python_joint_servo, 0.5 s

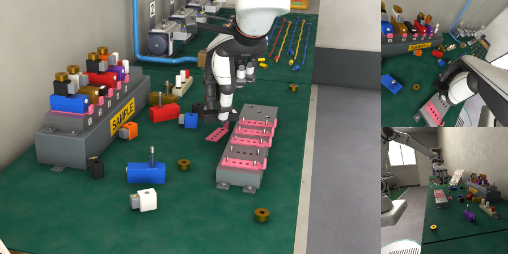R joints -40 15 98 -65 94 89, 544 231 127, 2 1 -100, 44 -90 0, 23, tips 21 45 176, 34 89 178, 9 90 177, -14 61 79, -31 59 72. Torso joints 396. Base. Camera 350 1157 517, 24 -88 -41, -96 -27 2
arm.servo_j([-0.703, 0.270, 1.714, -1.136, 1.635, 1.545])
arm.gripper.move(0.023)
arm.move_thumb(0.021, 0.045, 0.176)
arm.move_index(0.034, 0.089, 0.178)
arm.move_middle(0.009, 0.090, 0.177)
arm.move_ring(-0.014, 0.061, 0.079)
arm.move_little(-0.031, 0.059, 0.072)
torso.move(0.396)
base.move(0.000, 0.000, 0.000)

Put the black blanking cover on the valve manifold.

arm.servo_j([-0.655, 0.265, 1.819, -1.088, 1.794, 1.798])
arm.gripper.move(0.008)
arm.move_thumb(0.025, 0.081, 0.163)
arm.move_index(0.031, 0.070, 0.172)
arm.move_middle(0.008, 0.073, 0.170)
arm.move_ring(-0.014, 0.062, 0.079)
arm.move_little(-0.030, 0.059, 0.073)
